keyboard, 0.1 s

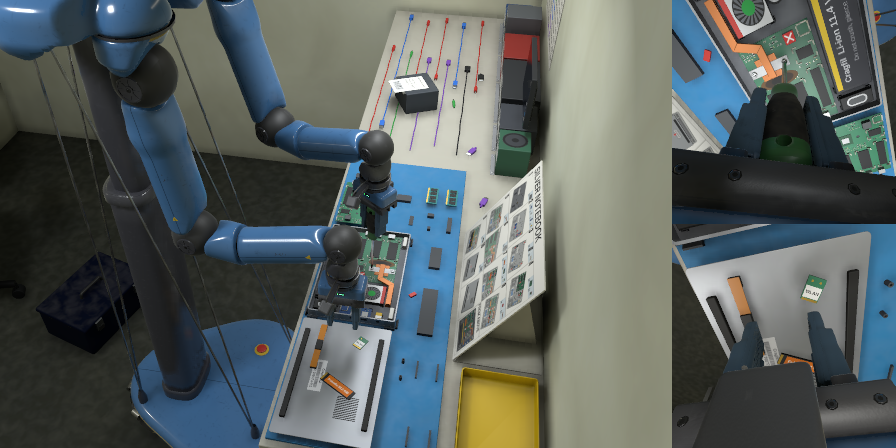R 4 1148 964, 0 100 0, 98 0 -20, 44. L 76 1091 1200, 0 100 0, -69 0 73, 33. Base. Camera 1259, -1 67 74, 100 1 0

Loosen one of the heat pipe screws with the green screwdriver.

L> w1 q13 x9
